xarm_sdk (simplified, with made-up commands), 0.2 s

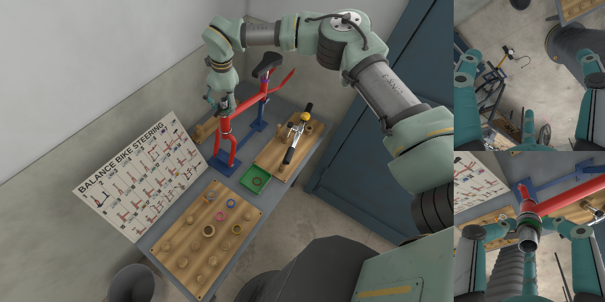R 588 -404 344, 0 0 -100, -82 -57 0, 45, tips 0 -31 146, 26 15 146, -27 15 146. L 408 349 594, 0 0 -100, 0 -100 0, 142, tips 0 82 147, 71 -41 147, -71 -41 147. Base. Camera 246 47 897, 34 -45 -82, -82 -57 -3
right.set_servo_cartesian([587.8, -404.2, 343.6, 180.0, 0.0, -55.0])
right.set_gripper_position(269)
right.move_thumb(0.0, -30.6, 146.1)
right.move_index(26.5, 15.0, 146.1)
right.move_middle(-26.6, 14.9, 146.2)
left.set_servo_cartesian([408.3, 349.2, 593.8, -180.0, 0.1, 0.0])
left.set_gripper_position(850)
left.move_thumb(0.0, 82.0, 146.6)
left.move_index(71.1, -41.0, 146.5)
left.move_middle(-71.1, -41.0, 146.5)
base.move(0.0, 0.0, 0.0)

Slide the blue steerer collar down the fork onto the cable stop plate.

right.set_servo_cartesian([588.2, -403.9, 360.6, 180.0, 0.0, -54.9])
right.set_gripper_position(275)
right.move_thumb(0.0, -31.2, 146.1)
right.move_index(27.2, 15.8, 146.7)
right.move_middle(-26.6, 15.0, 146.1)
left.set_servo_cartesian([408.5, 349.1, 593.7, -179.9, 0.1, 0.0])
base.move(-0.1, -0.1, 0.0)
